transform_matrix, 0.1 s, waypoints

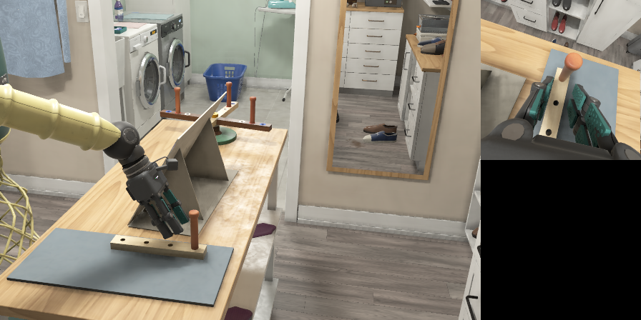R 755 -504 87, 50 -11 -86, -20 -98 1, 37. Camera 891 -1576 715, 2 92 -40, 100 -1 1
matrix: 0.843 -0.205 0.497 0.755 -0.173 -0.979 -0.110 -0.504 0.509 0.007 -0.861 0.087; gripper: 0.037

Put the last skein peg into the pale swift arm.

matrix: 0.845 -0.199 0.496 0.776 -0.172 -0.980 -0.101 -0.509 0.506 0.000 -0.862 0.073
